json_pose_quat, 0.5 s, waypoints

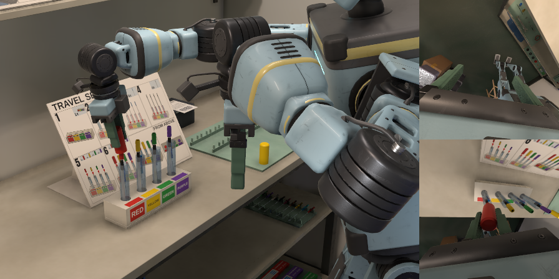R 573 -114 230, -16 -11 -98, -22 -96 14, 29. L 280 324 381, 0 0 -100, 0 -100 0, 110. Base. Camera 282 1205 807, 5 -92 -40, -100 -5 1
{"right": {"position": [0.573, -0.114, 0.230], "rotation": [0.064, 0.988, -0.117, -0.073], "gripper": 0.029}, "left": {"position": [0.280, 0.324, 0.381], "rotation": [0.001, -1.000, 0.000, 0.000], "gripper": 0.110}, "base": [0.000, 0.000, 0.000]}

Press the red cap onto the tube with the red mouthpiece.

{"right": {"position": [0.572, -0.115, 0.197], "rotation": [0.064, 0.988, -0.117, -0.072], "gripper": 0.000}}
